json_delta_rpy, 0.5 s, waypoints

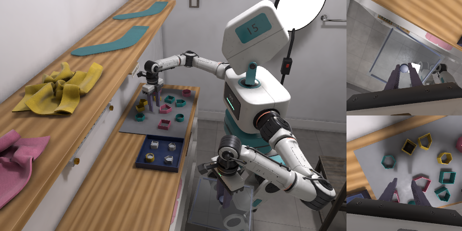R 486 -314 79, 1 1 -100, -73 -68 -1, 50. L 321 440 168, -1 0 -100, 25 -97 0, 29. Base. Camera 567 983 985, -12 -79 -60, -99 17 -3

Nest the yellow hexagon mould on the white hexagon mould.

{"right": {"position": {"x": -34.7, "y": -177.5, "z": -13.3}, "rotation": {"roll": -0.2, "pitch": 0.5, "yaw": 32.3}}, "left": {"position": {"x": 0.0, "y": -0.1, "z": 0.6}, "rotation": {"roll": 0.1, "pitch": 0.0, "yaw": 0.0}, "grip": 0.15}}
